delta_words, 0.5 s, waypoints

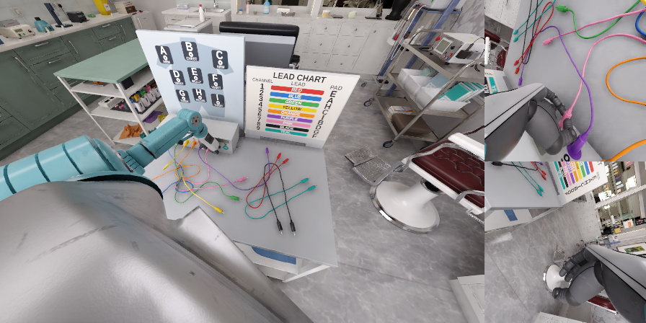R 504 423 -35, 42 91 -6, 14 0 99, 24, tips 15 27 124, 21 66 125, 4 66 125. L -165 568 555, -30 84 45, -88 -42 21, 2, tips 19 -34 106, 19 -58 107, 7 -45 62. Base. Head 43 50. Camera 601, 0 76 64, 100 0 0

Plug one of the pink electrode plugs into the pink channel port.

R right 0t500500500i500500500m500501500 L right 2 down 3 away 2 tipaway 0 close 2t501493497i501508495m500500500
